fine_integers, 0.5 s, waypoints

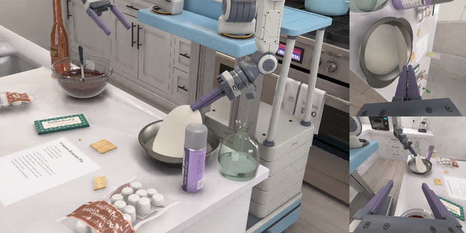R 618 -65 264, -8 85 -52, 100 8 -3, 80. L 645 347 132, 73 -40 -56, 59 -4 80, 2. Camera 1555 1169 738, -63 -63 -46, -72 69 5
61760,-6485,26422,-15291,-16335,-8340,8000,64512,34704,13180,17377,13459,4631,152

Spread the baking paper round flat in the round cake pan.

61763,-6486,26415,-15288,-16334,-8340,8000,61675,34887,6058,17824,14008,4063,0
